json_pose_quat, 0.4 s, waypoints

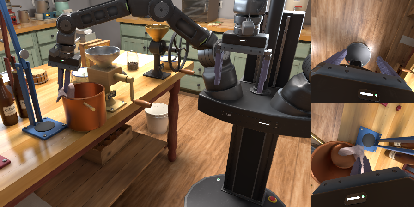R 476 -673 1018, 11 -18 -98, 50 -84 21, 10. L 391 -16 1145, 0 0 -100, 0 -100 0, 110. Camera 1106 127 1427, -77 -45 -45, -51 86 0
{"right": {"position": [0.476, -0.673, 1.018], "rotation": [0.102, 0.958, 0.265, 0.030], "gripper": 0.010}, "left": {"position": [0.391, -0.016, 1.145], "rotation": [0.000, -1.000, 0.000, 0.000], "gripper": 0.110}}

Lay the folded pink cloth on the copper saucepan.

{"right": {"position": [0.476, -0.674, 1.022], "rotation": [0.103, 0.958, 0.266, 0.030]}, "left": {"position": [0.392, -0.016, 1.145]}}
